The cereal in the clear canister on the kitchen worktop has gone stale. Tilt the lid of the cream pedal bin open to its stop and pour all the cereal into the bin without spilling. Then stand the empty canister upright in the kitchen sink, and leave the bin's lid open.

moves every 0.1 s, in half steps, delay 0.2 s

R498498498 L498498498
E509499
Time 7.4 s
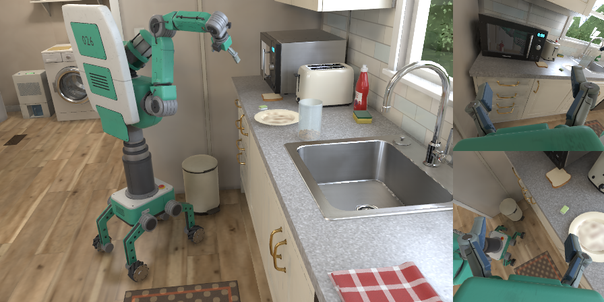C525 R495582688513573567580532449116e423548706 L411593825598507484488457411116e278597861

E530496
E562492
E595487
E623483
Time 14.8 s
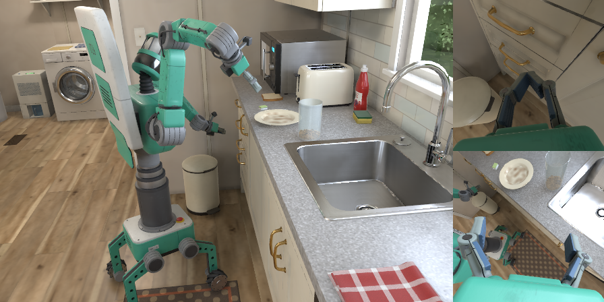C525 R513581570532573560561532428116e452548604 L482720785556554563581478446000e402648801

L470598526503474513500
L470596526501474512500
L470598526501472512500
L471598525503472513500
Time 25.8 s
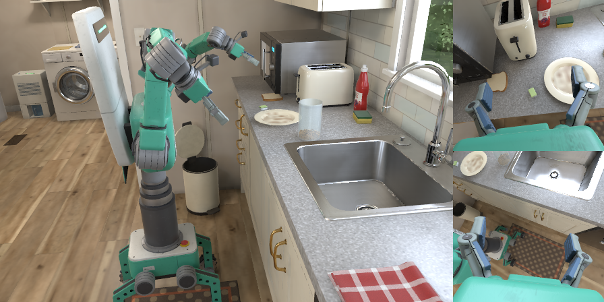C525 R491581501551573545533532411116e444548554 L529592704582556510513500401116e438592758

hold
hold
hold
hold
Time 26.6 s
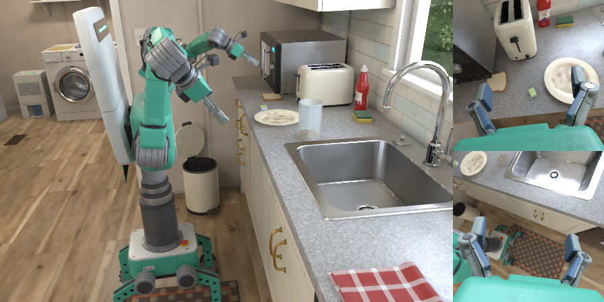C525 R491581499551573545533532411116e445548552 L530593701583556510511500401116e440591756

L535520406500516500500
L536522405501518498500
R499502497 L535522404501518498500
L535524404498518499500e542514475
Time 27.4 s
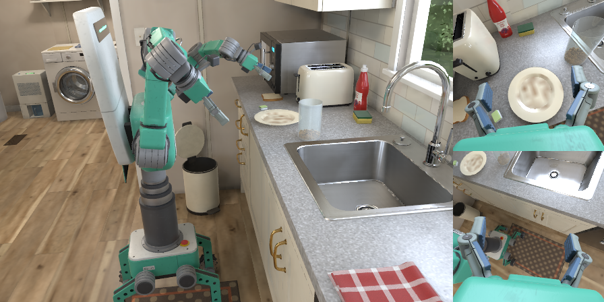C525 R492582499551573545533532411116e445548552 L547602659582556488486500401116e462588736

L535522404498518499500
L536522405498518499500
L536522405499518497500
L533520410499516497500
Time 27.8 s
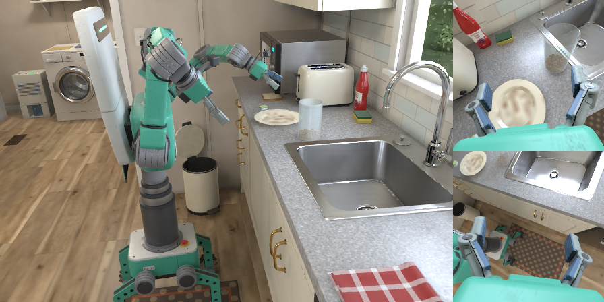C525 R492582499551573545533532411116e445548552 L554606641580556479474500403116e472589722

L529518417498516499500
L525514431498514499500
L521512445501510498500
L511508467501506498500
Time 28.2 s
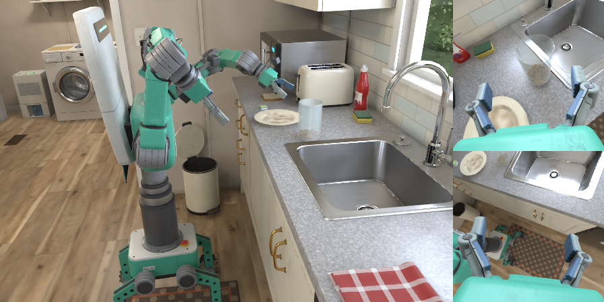C525 R492582499551573545533532411116e445548552 L561610623577555469464500407116e479592710

hold
hold
hold
hold
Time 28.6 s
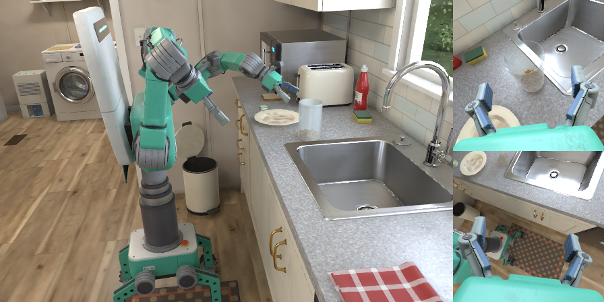C525 R492582499551573545533532411116e445548552 L562611620577555468461500408116e480593707

hold
L517512492e508520514
L535526486
L548538480
L552542478
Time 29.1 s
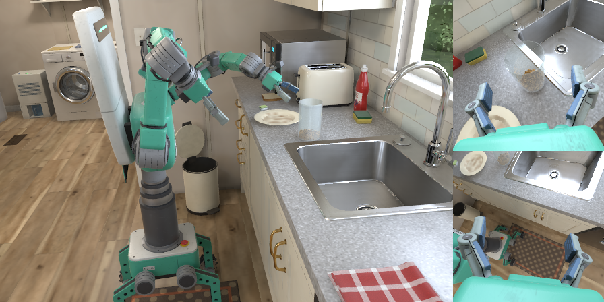C525 R492582499551573545533532411116e445548552 L566614619577555468461500408116e482596705

L552540478
L548538480
L541532483
L532524487
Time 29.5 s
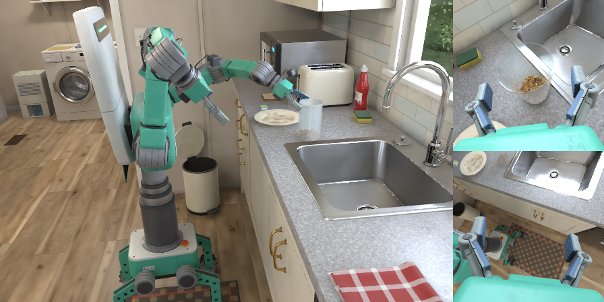C525 R492582499551573545533532411116e445548552 L576621615577555468461500408116e487603697

L517514492
hold
hold
hold
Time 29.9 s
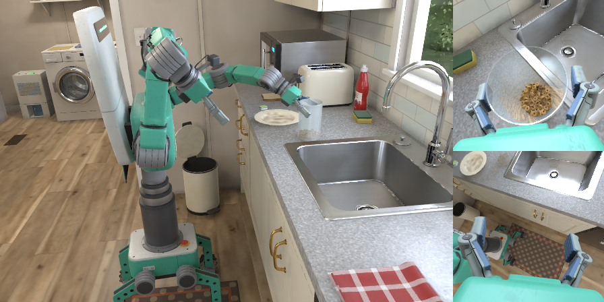C525 R492582499551573545533532411116e445548552 L582626613577555468461500408116e488605694

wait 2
L499500497500500500460
L499500497500500500460
L499500497500500500460
L499500497500500500460
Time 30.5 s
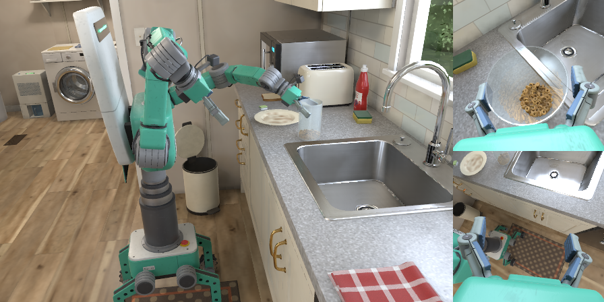C525 R492582499551573545533532411116e445548552 L582626613577555468461500408113e488605694

L499500497500500500460
L499500497500500500490
L499484497500500500490
L499454497500500500490
L493426503500498500500
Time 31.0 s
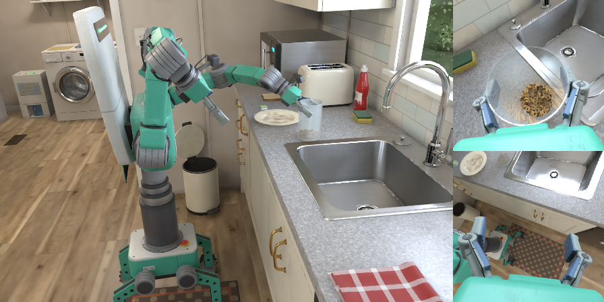C525 R492582499551573545533532411116e445548552 L582625613577555467461500408097e488605693

L483412515500496500500
L469420537501494498500
L455444559500492500500
L446468575500490500500
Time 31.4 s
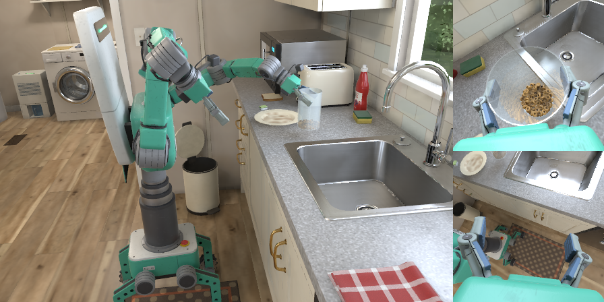C525 R492582499551573546533532411116e445548552 L578608618578555470464500407097e484597695

L441484583502488501500
L438494584501488503500
L438496584501488503500
L439498582501488503500e453500601
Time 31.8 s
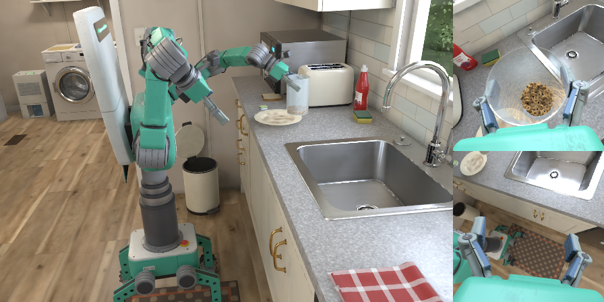C525 R492582499551573546533532411116e445548552 L568603633580555475470500404097e477590713

L439498582502488501500e450504598
L438498584502486501500e445506595
L436496583501486503500
L437496581501488503500
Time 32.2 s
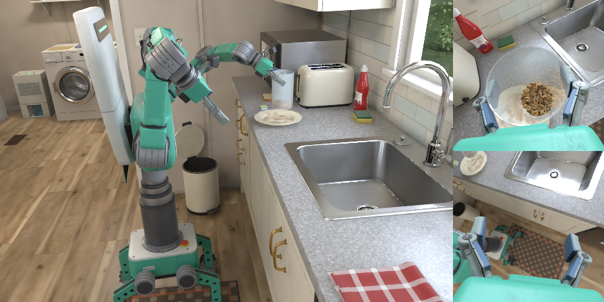C525 R492582499551573546533532411116e445548552 L555602652582555483479500402097e467589730

L439496582501488503500
L438498584501486503500
L438498584502486501500
L440498580502488501500
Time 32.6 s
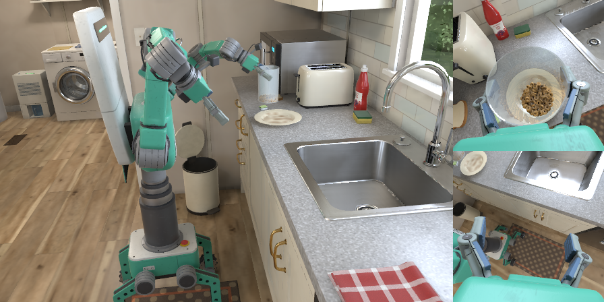C525 R492582499551573546533532411116e445548552 L541601670583556490488500401097e454589745

L443498575501490503500
L449498565499490502500
L459498554500490500500
L472498537
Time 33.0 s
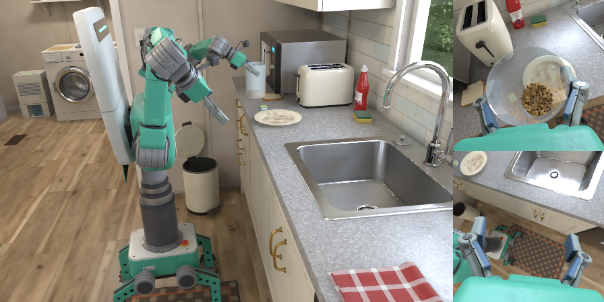C525 R492582499551573546533532411116e445548552 L528600688583556497497500400097e441592756

L486500515
L496502500501498503500
hold
L500500496
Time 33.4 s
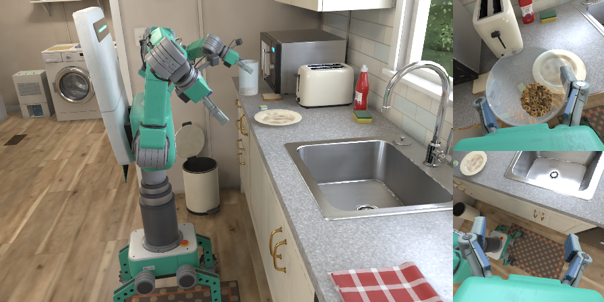C525 R492582499551573545533532411116e445548552 L523599694583556500500500400097e437593759

hold
hold
B500503501
B499511505
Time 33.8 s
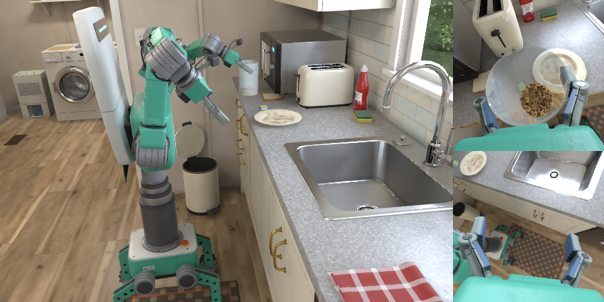C525 R492582499551573545533532411116e445548551 L524600694582557501501500400097e438593758

B497524510
B495536515
B494547520
B493555524
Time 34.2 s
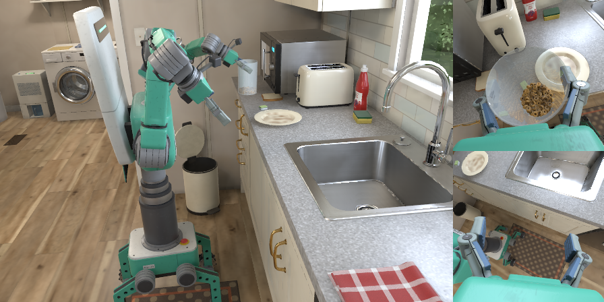C525 R493583505549573547535533412116e444548563 L521599701582557503503501400097e430594769

B492561526
B491563528
B491563528
B491561527
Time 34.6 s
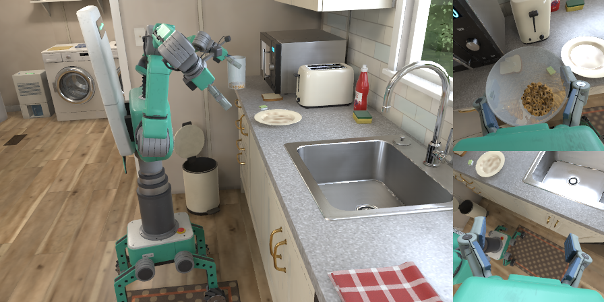C525 R491581542546573550542532415116e439548590 L503600740582557509511500401097e409594794

B492556525
B493550523
B495541519
B496530514
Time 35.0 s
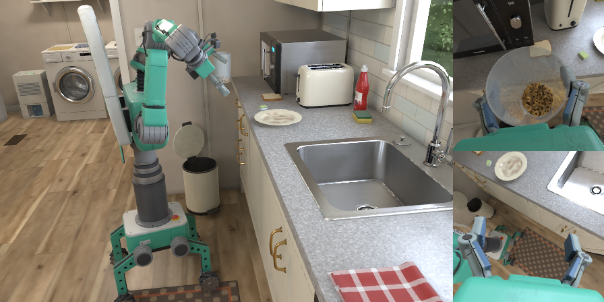C525 R489581568542573553548532418116e434548614 L487600766581557515518500402097e389593816

B498518508
hold
hold
hold
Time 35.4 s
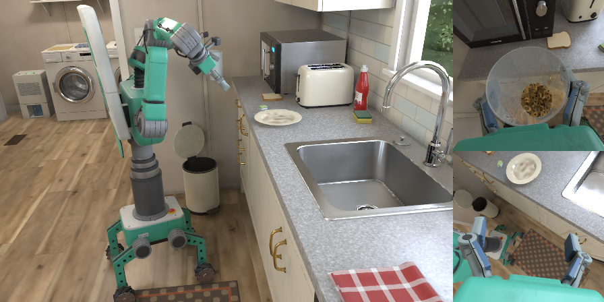C525 R489582582540574555551532420116e431548622 L479601779580557518521500402097e380592824

hold
hold
L494500506
hold
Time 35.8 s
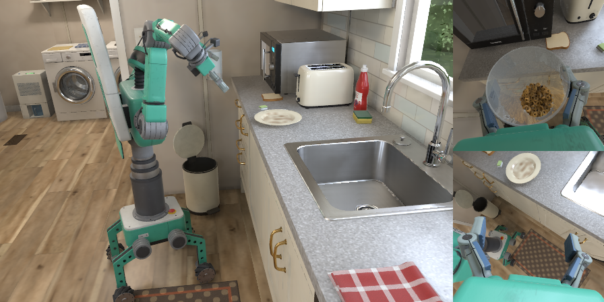C525 R488582580540573555551532420116e429548624 L479600778580557518522500402097e379594824

hold
hold
R499502496 L500528511500490500500
L502560530500480500500
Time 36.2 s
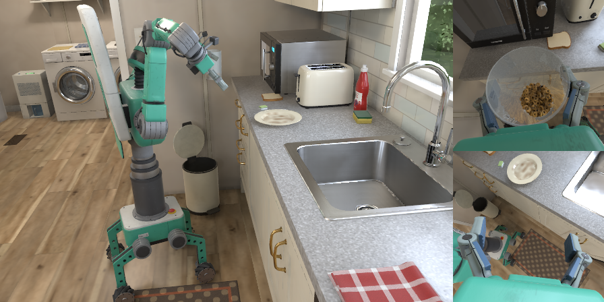C525 R487582581540573555551532420116e429548625 L478600779580557518522500402097e378594825

L505582541500472500500
L503590545501468501500
L499596547503468503500
L496598547503468503500
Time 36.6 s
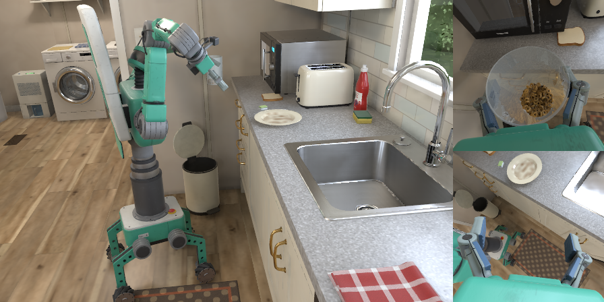C525 R487582581540573555551532420116e429548625 L479613786577557530537500407097e379598827

L492598545503468503500e519544515
L489598543504468504500
L484600543504470507500
L479598541506470508500
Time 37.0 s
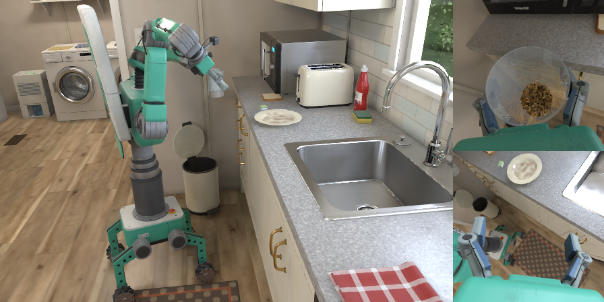C525 R487582581540573555551532420116e429548625 L478635797566557548558502418097e383605829

L475598540504472510500
L472596537506472511500
L467596537507472513500
L461596535506474514500
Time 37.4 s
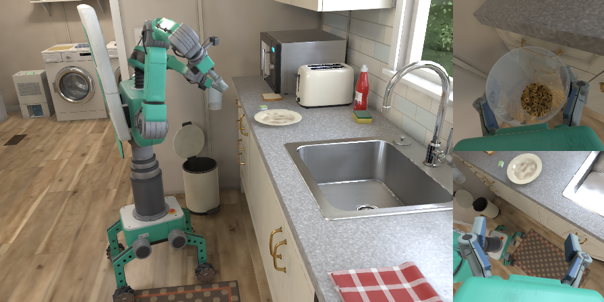C525 R487582581540573555551532420116e429548625 L474657807550559563574509433097e388612830

L457594533507476515500
L455592532507476515500e518552504
L452592529507476518500
L447592526506478520500
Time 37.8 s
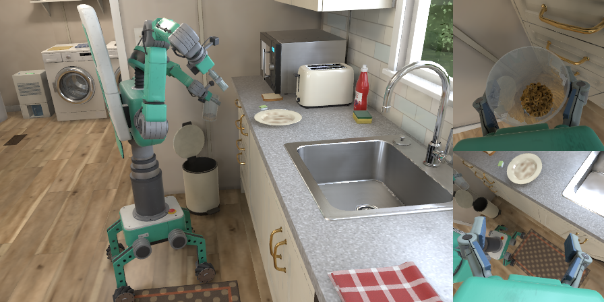C525 R487582581540573555551532420116e429548625 L466678815531559574583521449097e393620831

L442590525507480521500e516532498
L438588524507482521500e527512490
L437586522509482523500e537506485
L437582522507482524500e545508480
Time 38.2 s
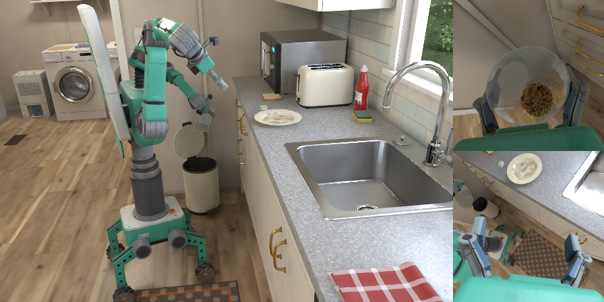C525 R487582581540573555551532420116e429548625 L454698821510558581586535464097e397626830

L434586522507480524500e537528485
L435582521506482523500e541532481
Re505504518 L437580519506482523500e535542484
L444572518506484520500
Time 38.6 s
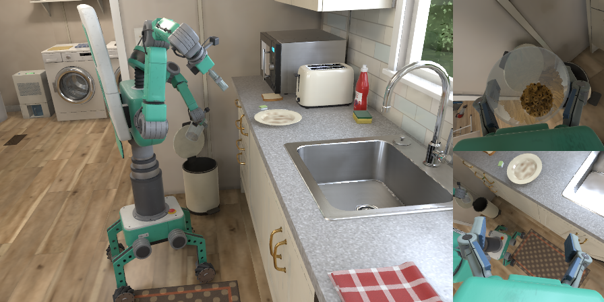C525 R487582581540573555551532420116e429547625 L440717827489553584583552479097e407630826

L449564515505486518500
L462548510503490514500
L476526505
hold
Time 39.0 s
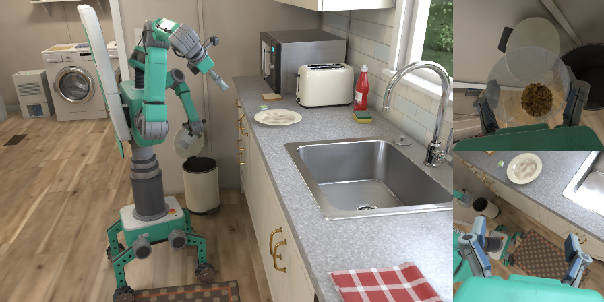C525 R487582581540573555551532420116e429548625 L428733831471546584575565491097e410640824

L500498497500500500500
hold
hold
hold
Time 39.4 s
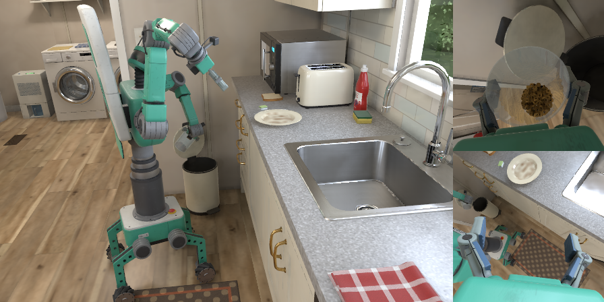C525 R487582581540573555551532420116e429548625 L427735831470545584575566491097e410641824

hold
L497496500
hold
hold
hold
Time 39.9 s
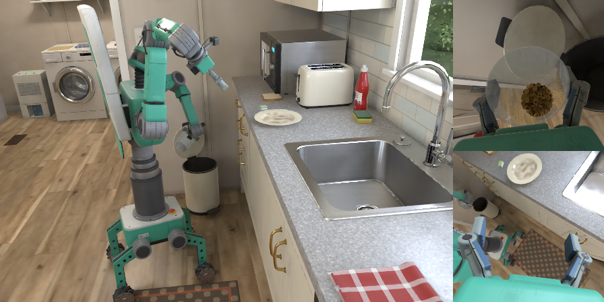C525 R487582581540573555551532420116e429548625 L427734832470545584575566491097e410641824

L500512500499502510500
L500528503496504521500
L500538506493508530500
L502542507492510531500
L502546507492510531500
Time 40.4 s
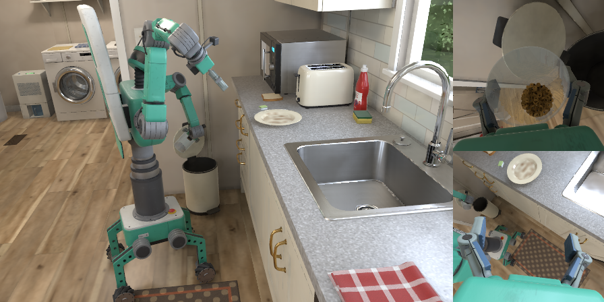C525 R487582581540573555551532420116e429548625 L427739833467544584567573488097e413645821

L500546506491508533500
L500544506491508533500
L503542506491510533500
L503538506491512533500
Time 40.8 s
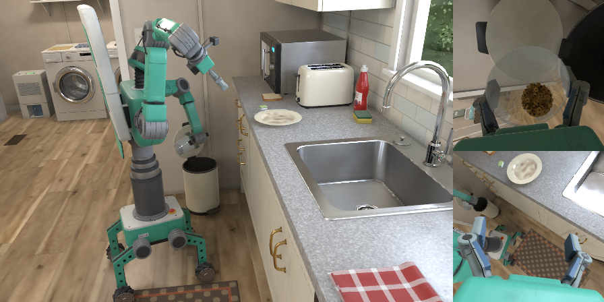C525 R487582581540573555551532420116e429548625 L427749834462541583546586479097e419653816

L504530507491512533500
L506526506491512533500
L507524504491512530500
L507526504491514530500
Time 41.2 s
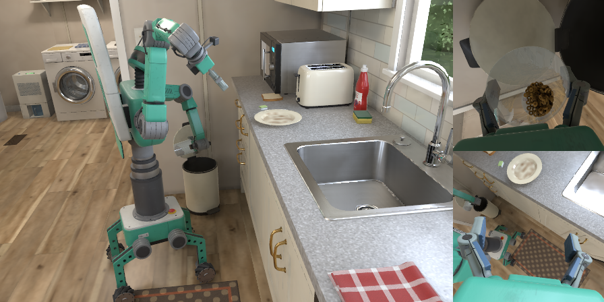C525 R487582581540573555551532420116e429548625 L429758837459536584518593469097e422660811

L509524503491514533500
L508524500491512533500
L511524500489512531500
L511520500489512531500
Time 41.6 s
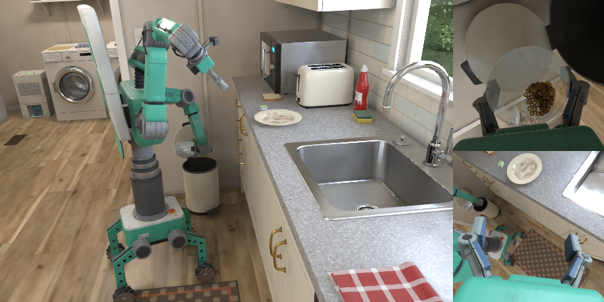C525 R487582581540573555551532420116e429548625 L431764838459532585492592461097e425666806

L511516497491510533500
L513512496491510533500
L513508496491512533500
L511502497489510531500
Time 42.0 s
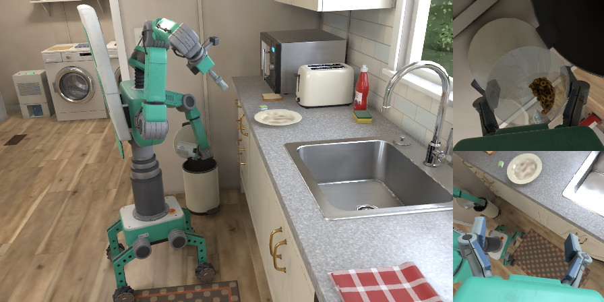C525 R487582581540573555551532420116e429548625 L433768838458529586467584456097e427672800

L511500497491510533500
L511498494491510533500
L510498493491510533500
L508496494491508533500
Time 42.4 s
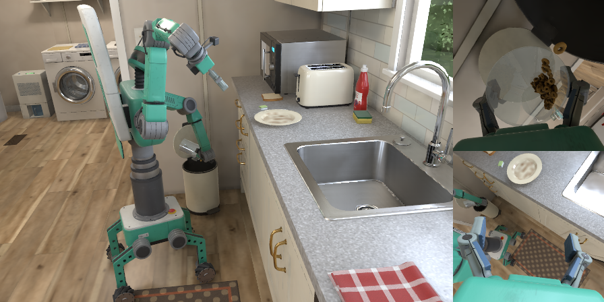C525 R487582581540573555551532420116e429548625 L436769837458526587447571454097e428675796

L510496493491508533500
L508496491491508530500
L504498493492506528500
L504498493493506524500
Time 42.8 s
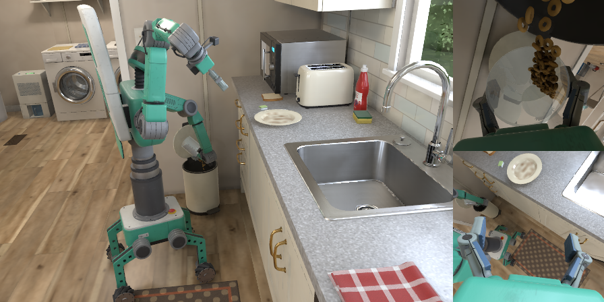C525 R487582581540573555551532420116e429548625 L438769836458523588429552453097e430677793

L504498496495504520500
L503498497497502511500
hold
hold
